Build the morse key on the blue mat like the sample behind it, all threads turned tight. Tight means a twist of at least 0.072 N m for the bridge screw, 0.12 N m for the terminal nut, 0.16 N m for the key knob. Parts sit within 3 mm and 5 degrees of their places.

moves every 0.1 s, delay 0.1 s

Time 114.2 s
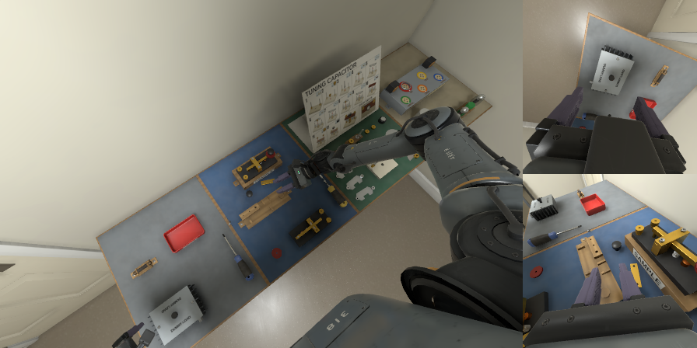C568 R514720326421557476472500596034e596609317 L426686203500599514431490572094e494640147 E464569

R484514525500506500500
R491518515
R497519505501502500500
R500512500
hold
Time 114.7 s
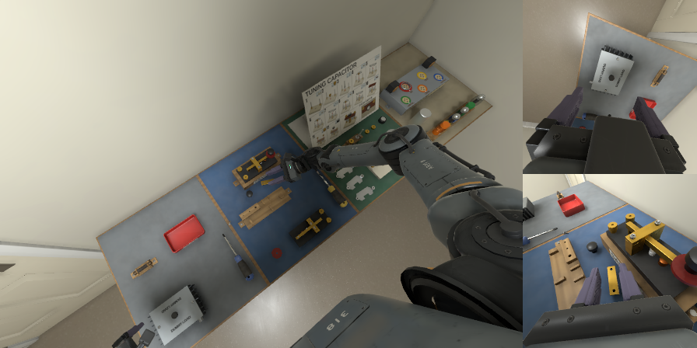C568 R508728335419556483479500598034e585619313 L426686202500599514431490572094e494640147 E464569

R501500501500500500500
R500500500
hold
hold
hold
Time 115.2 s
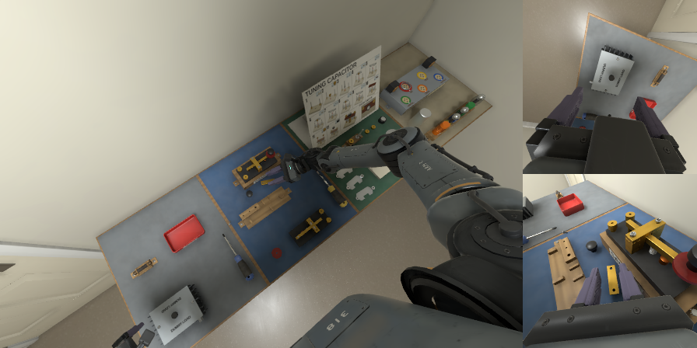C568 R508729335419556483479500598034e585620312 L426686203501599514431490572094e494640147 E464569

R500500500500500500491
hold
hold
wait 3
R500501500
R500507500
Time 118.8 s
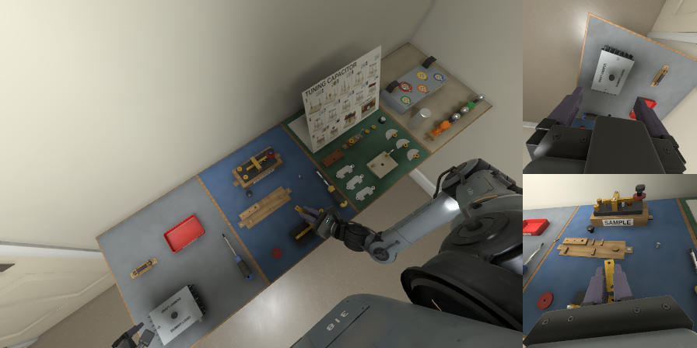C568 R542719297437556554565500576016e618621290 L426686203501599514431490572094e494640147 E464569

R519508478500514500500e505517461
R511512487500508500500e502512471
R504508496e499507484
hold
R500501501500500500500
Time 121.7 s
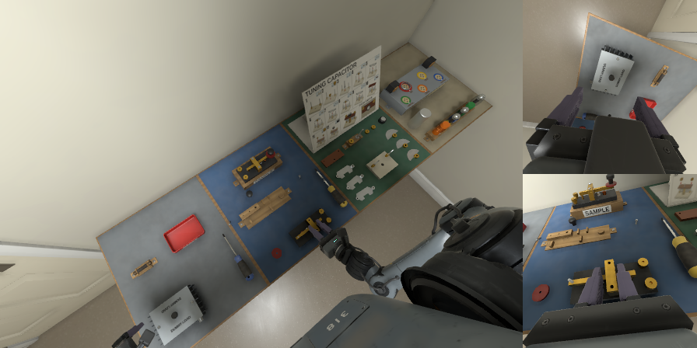C568 R551725287451556567581500559027e618630272 L426686203501599514431490572094e494640147 E464569

R498480526491504494500
R494492540485506490500
R491498546482506489500
R492501545481506489500
R494502540483506490500
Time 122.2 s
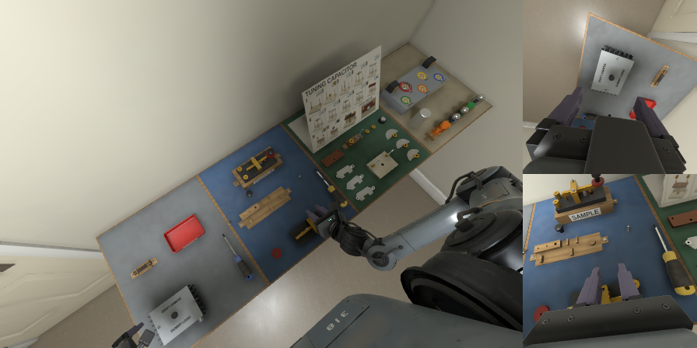C568 R548717303464574557585501553030e624616289 L426686203501599514431490572094e494640147 E464569

R496503535485506492500
R496505531486505492500
R496506532486505492500
R495508533485505493500
R495510534483505493500
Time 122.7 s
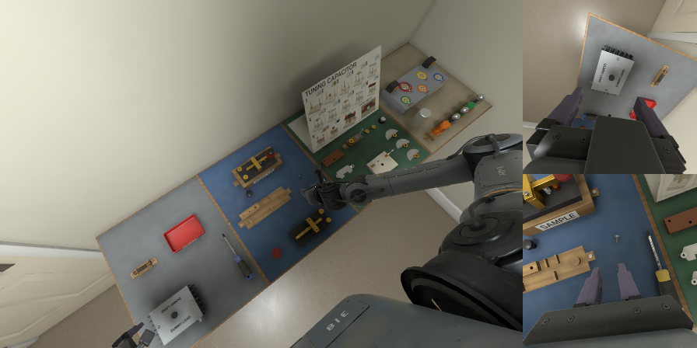C568 R545719323483592536590500543030e621607301 L426686203501599514431490572094e494640147 E464569

R495512538481506492500
R494513538481507492500
R493515532483506493500
R495517522487504495500
R498519510493502498500
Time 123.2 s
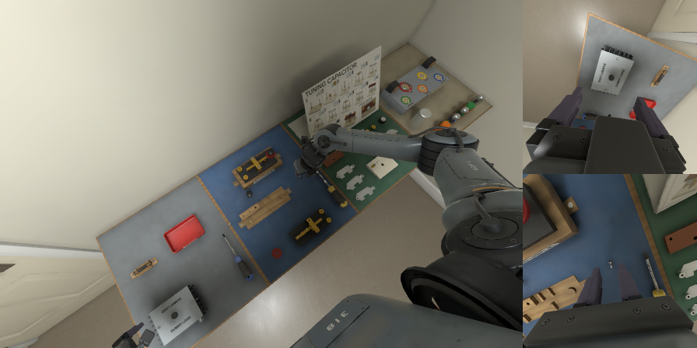C568 R543725343498600507595500532030e601616309 L426686203500599514431490572094e494640147 E464569

R500518502
R501511499
hold
hold
hold
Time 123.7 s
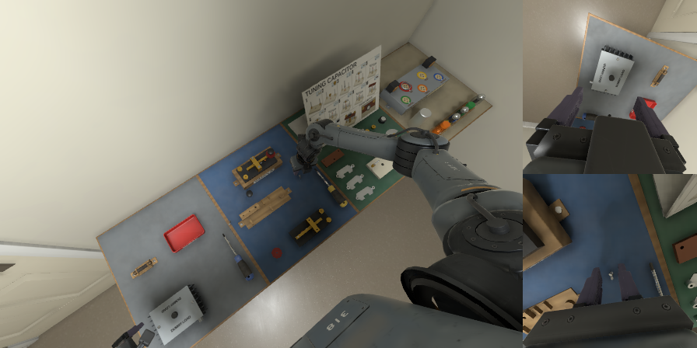C568 R542732346500600500595500530030e592620310 L426686203501599514431490572094e494640147 E464569

hold
hold
hold
R500506498500502500500
R501513496499504500500
R500514496499503500500
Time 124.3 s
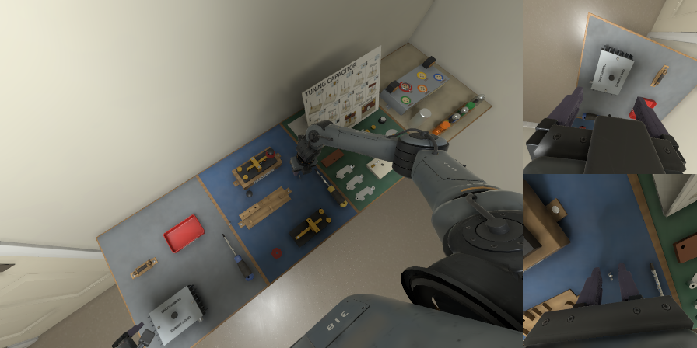C568 R542734345500600500596500528030e592620310 L426686203501599514431490572094e494640147 E464569

R500510499
R500505500
hold
hold
R500501500501500500469
hold
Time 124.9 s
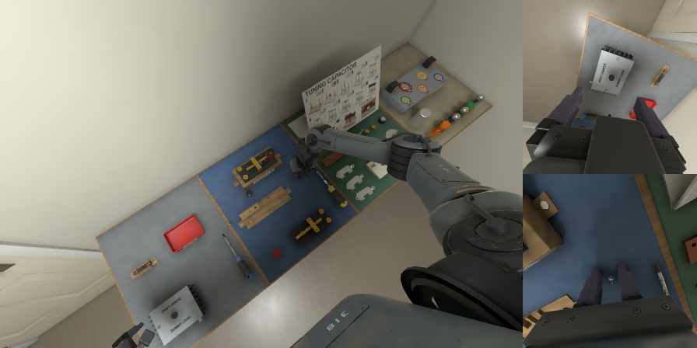C568 R542738344500600500596500527030e589622309 L426686203501599514431490572094e494640147 E464569

hold
hold
hold
hold
hold
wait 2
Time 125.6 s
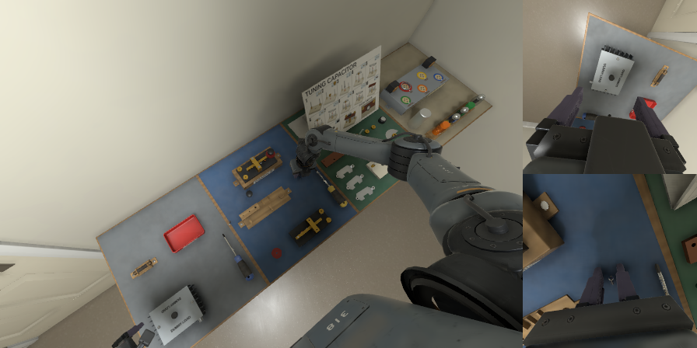C568 R542738345500600500596500527019e590622309 L426686203501599514431490572094e494640147 E464569

hold
hold
hold
R500488497502496501500
R501477493506490502500
R503479488511483505500
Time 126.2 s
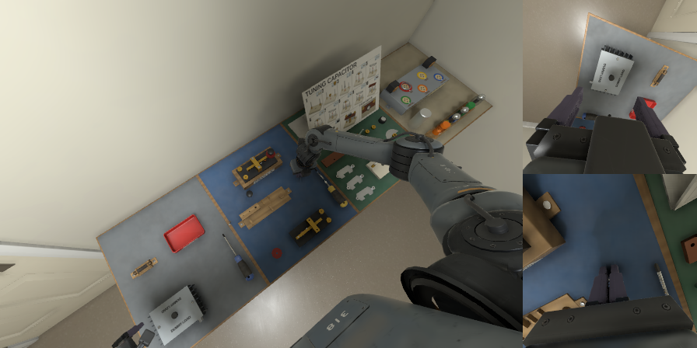C568 R542736344499600502596500529007e592621309 L425686202500599514431490572094e494640147 E464569

R502486483515477508500
R501489479516475510500
R500490480515475511500
R500491481513476512500
R500492482511478512500
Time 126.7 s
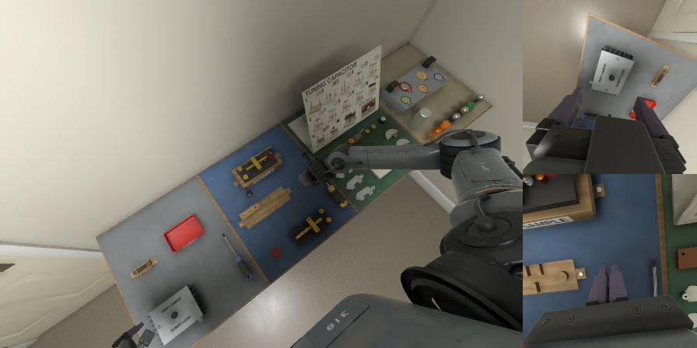C568 R543727335480595523576500565007e614610305 L426686203501599514431490572094e494640147 E464569

R500493483510479512500
R499493483509479513500
R499493482507480513500
R500494481506480513500
R500494481505480514500
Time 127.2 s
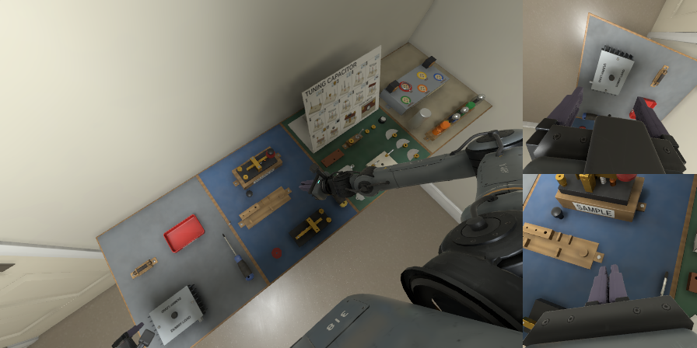C568 R542723325449582525544500590007e623604301 L426686203501599514431490572094e494640147 E464569

R501494480504480515500
R500495480503480515500
R500495479502480514500
R500495478500480514500
R502496478499480515500
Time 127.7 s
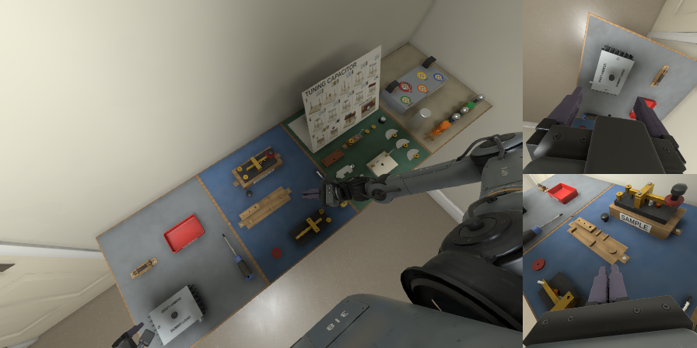C568 R543720314423563505507500600007e624605299 L426686203501599514431490572094e494640147 E464569

R502496478498480515500
R502495478497480514500
R502496477496480514500
R503496477495480514500
R503496477494480513500
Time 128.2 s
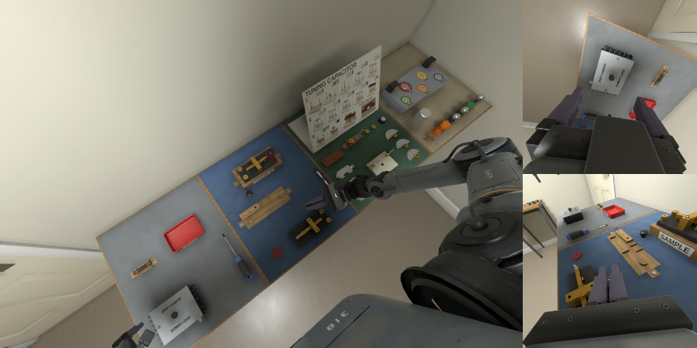C568 R544717301413540472469500595007e619611300 L426686203501599514431490572094e494640147 E464569

R504498479493481512500
R504503485494485509500
R502508490496490506500
R501507494
hold
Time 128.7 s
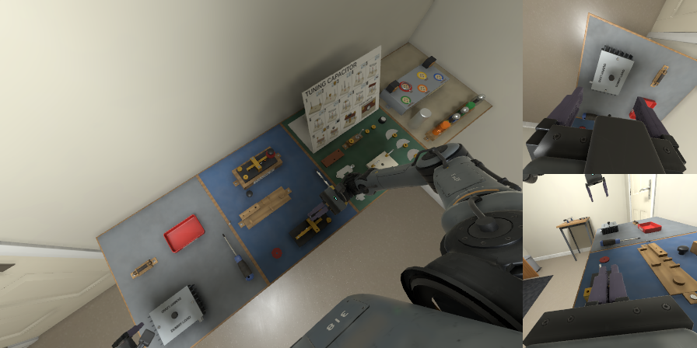C568 R546718292420518443442500581007e605621302 L426686203500599514431490572094e494640147 E464569

R501500500
hold
hold
hold
hold
hold
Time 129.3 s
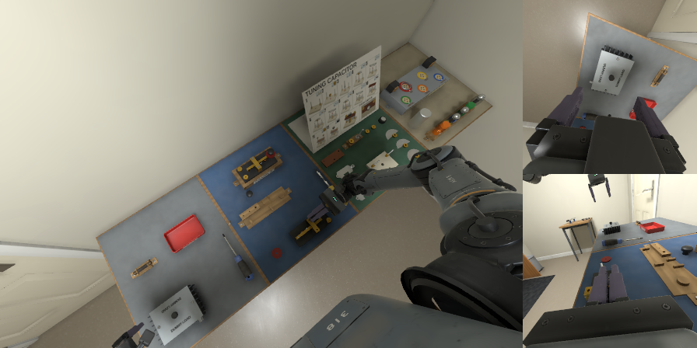C568 R546719291420518442441500581007e604622301 L426686203501599514431490572094e494640147 E464569

hold
R500502500
R500504500
R500505499
R500504500
R500502500
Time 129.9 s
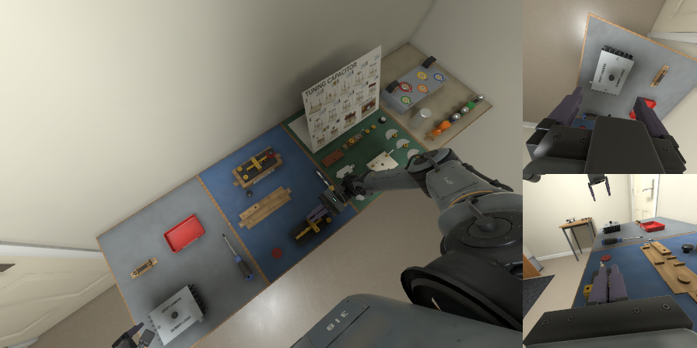C568 R546720291420518442441500581007e603624300 L426686203501599514431490572094e494640147 E464569

hold
hold
R500503500
R500505500
R500503500
hold
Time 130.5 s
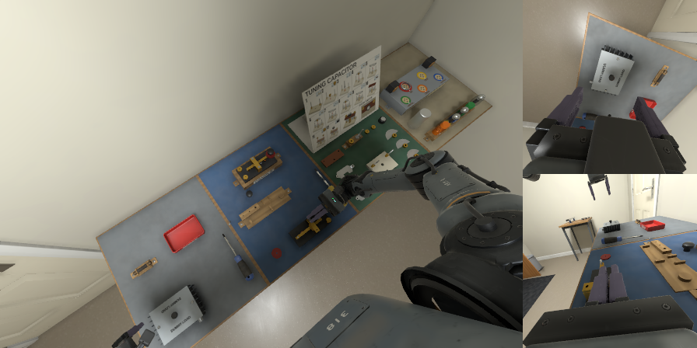C568 R546722291420518442441500581007e602625299 L426686203501599514431490572094e494640147 E464569

hold
hold
R500502500
R500504500
hold
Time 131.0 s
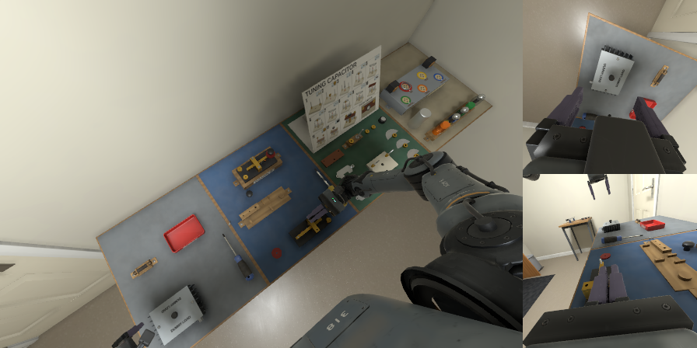C568 R546722291420518442441500581007e601626299 L426686203501599514431490572094e494640147 E464569

hold
R500501500500499500510
R500501500500499500508
hold
hold
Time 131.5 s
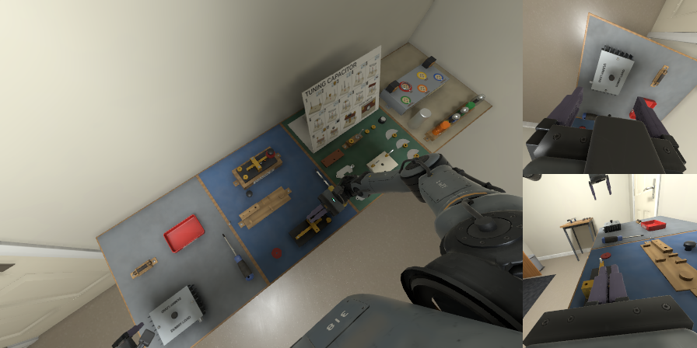C568 R546723291421517441441500580007e600627299 L426686203501599514431490572094e494640147 E464569

hold
hold
hold
hold
R495492500503499496500
R488483499507498492500
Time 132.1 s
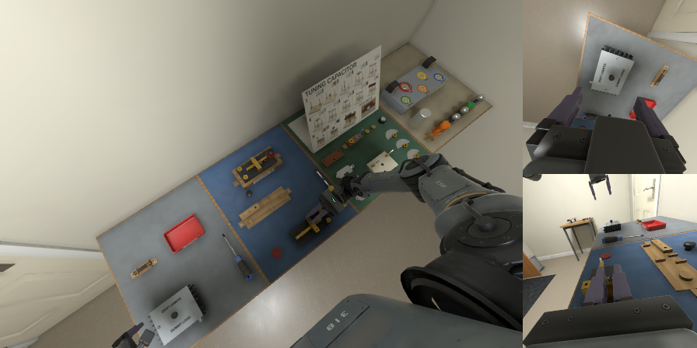C568 R546723291421518441441500580015e600627299 L426686202501599514431490572094e494640147 E464569

R482487500510497487500
R476497498513496483514e498463532
R472502496515495482500
R474503497515494482500
R476503498515494482500
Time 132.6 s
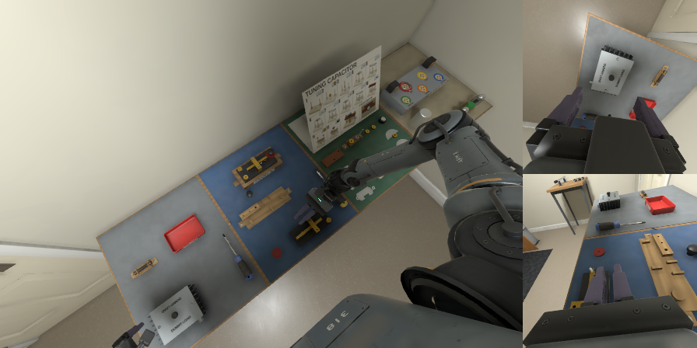C568 R533719290435551444435500576024e603608314 L426686203501599514431490572094e494640147 E464569

R474502499516494483500
R473502499517494483500
R471502500517493483500
R470503500517493484500
R466503500517492485500
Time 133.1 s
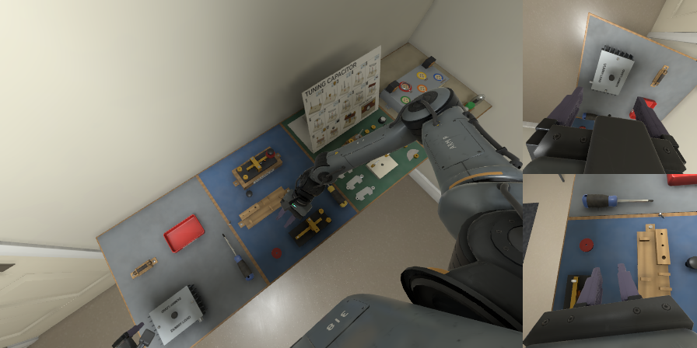C568 R519720289463584459426500567029e591601323 L426686203501599514431490572094e494640147 E464569

R462504499518489486500
R457505499518487488500
R453507499516486490500
R452508498514485492500
R451509497511483494500
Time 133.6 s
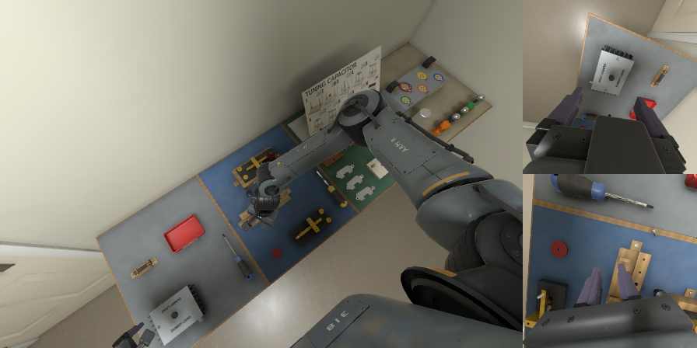C568 R496723289490598484413500549029e557604325 L426686203500599514431490572094e494640147 E464569

R451510496509483495500
R453510496508483497500
R457511496507484498500
R470514498505489499500
R483514499503494500500
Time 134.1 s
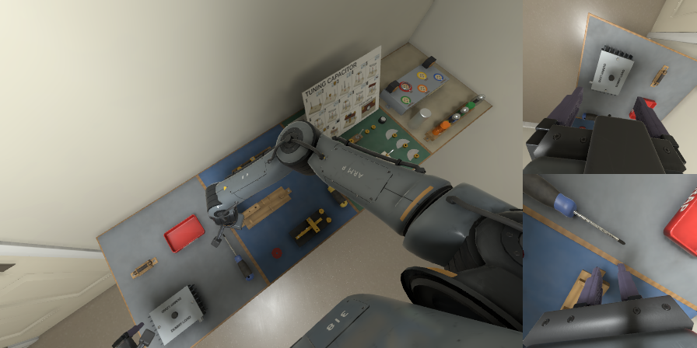C568 R471729287500600498402501520029e523608308 L426686203500599514431490572094e494640147 E464569

R494509500
R498503500
hold
hold
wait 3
R501507500
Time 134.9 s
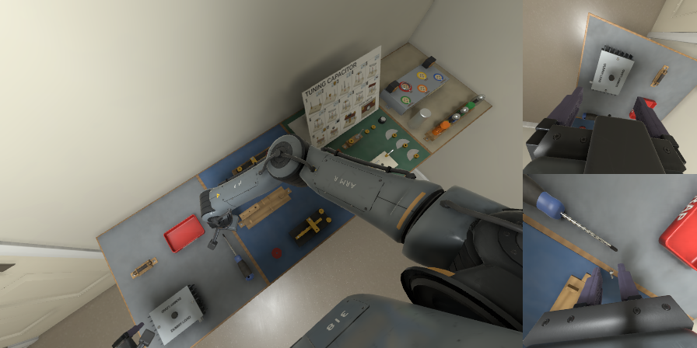C568 R468732287500600500401500516029e518610302 L426686203501599514431490572094e494640147 E464569

R501513500
R500514499
R500510500
R500505501
hold
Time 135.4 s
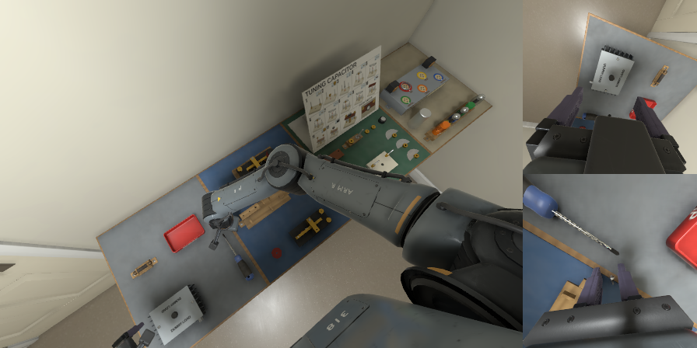C568 R468738287500600500401500516029e517613299 L426686202501599514431490572094e494640147 E464569

R500501500501500500470
hold
hold
hold
hold
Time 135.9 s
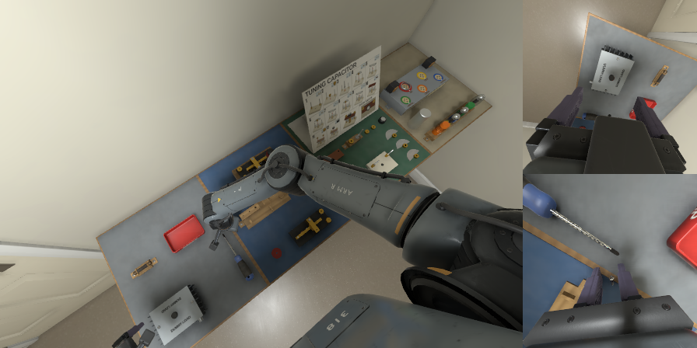C568 R468738287500600500401500516029e517614298 L426686203501599514431490572094e494640147 E464569

hold
hold
hold
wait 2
R502484500
R505469500499501500500
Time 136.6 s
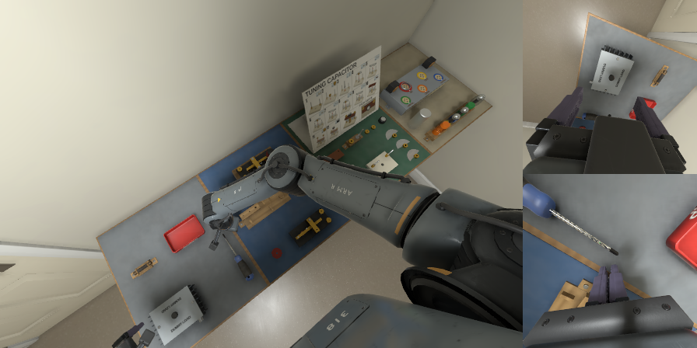C568 R468738287500600501401500516008e517614298 L426686203501599514431490572094e494640147 E464569

R519467500497506500500
R537474498494512501500
R548482496492515502500
R551488496492516502500
R551491496491517503500
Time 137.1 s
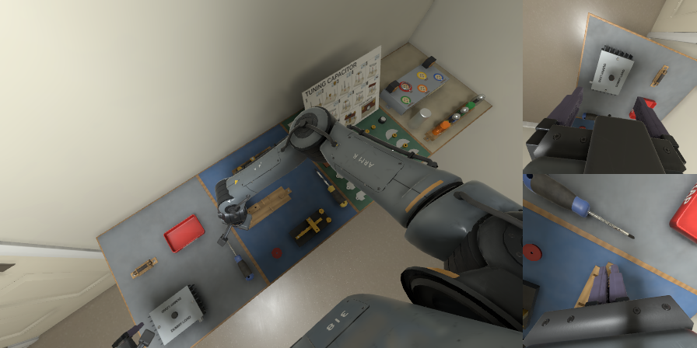C568 R482723286498600493405500531008e533605317 L426686203501599514431490572094e494640148 E464569

R551493495489518505500
R550495495487519508500
R548495495485519510500
R543496495484517512500
R537497495485516514500
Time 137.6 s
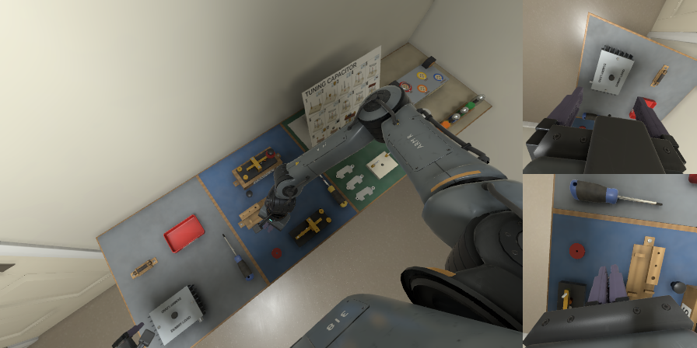C568 R509719284481595475421500562008e572602326 L426686203501599514431490572094e494641147 E464569

R532498496486516515500
R529499497486515516500
R527499499487514517500
R525499499488514517500
R523499499489514518500
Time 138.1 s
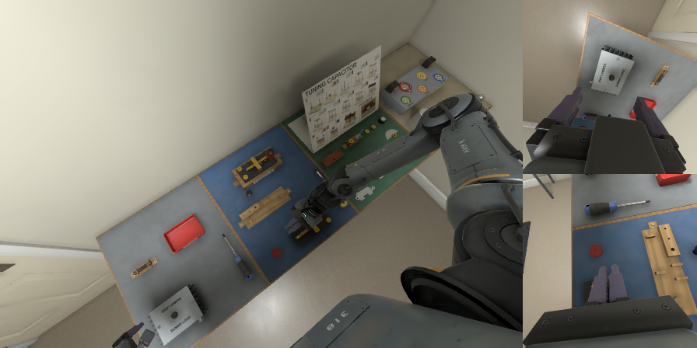C568 R527718282446576462443500582008e604601318 L426686203501599514431490572094e494641147 E464569

R523498500490513519500
R523498500491513520500
R522498501492513520500
R522498501493513521500
R522498501494513521500
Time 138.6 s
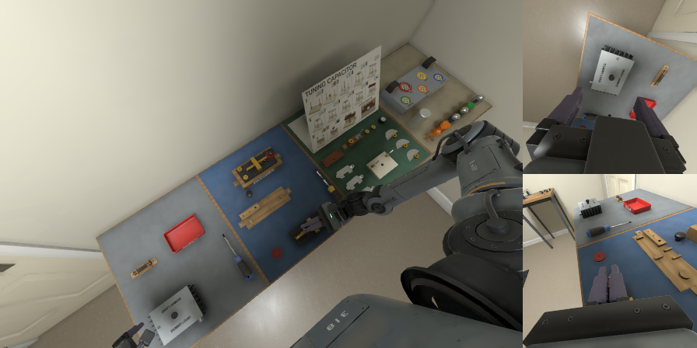C568 R540717282416544468465500594008e614609306 L426686203501599514431490572094e494640147 E464569

R520498500495512519500
R517498501496511517500e498543442
R515502501497510515500e490543437
R512509500498507511500e483539439
R509511499498505507500e481527455
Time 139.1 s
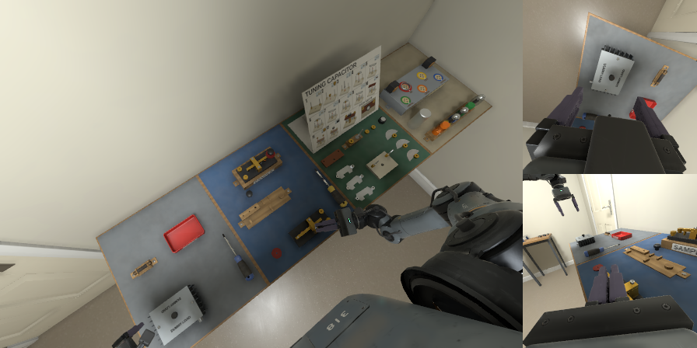C568 R551716283402510484484499599008e615630278 L426686203501599514431490572094e494641147 E464569

R503506500e488512479
R499501502e496504495
R499500502500501500500e499501500
hold
hold
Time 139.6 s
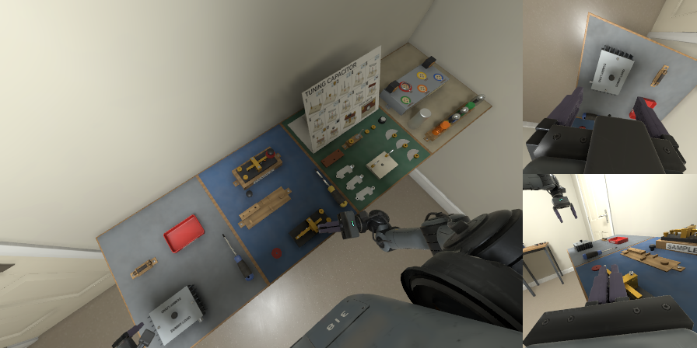C568 R554719283401504489489500599008e610637266 L426686203501599514431490572094e494640147 E464569

hold
hold
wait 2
R499501501
R498502501
R498503500
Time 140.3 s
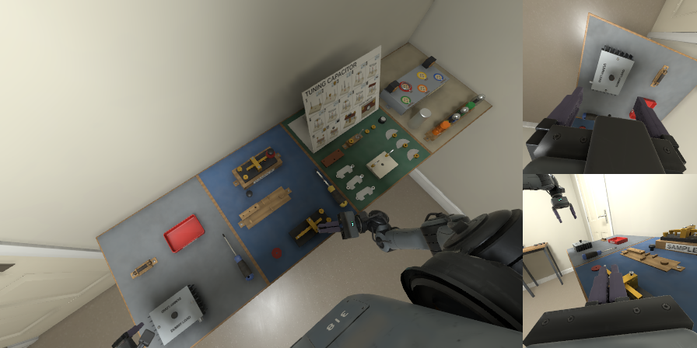C568 R554719283401504489489500599008e610637266 L426686203501599514431490572094e494640147 E464569

R500504500
R500503500
hold
R500500500
hold
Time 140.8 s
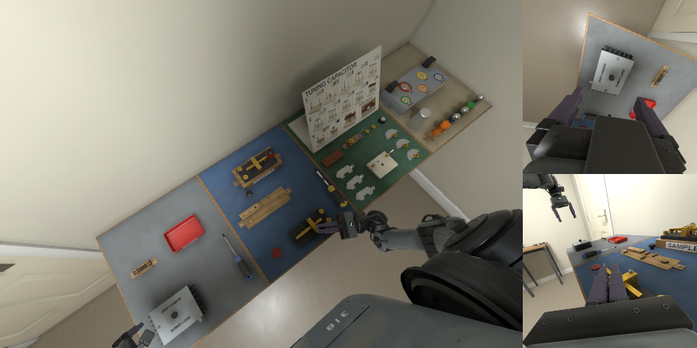C568 R554720283401504489489500599008e608638265 L426686203501599514431490572094e494640147 E464569

hold
R500501500
R500502500
R500503500
R500504500
hold
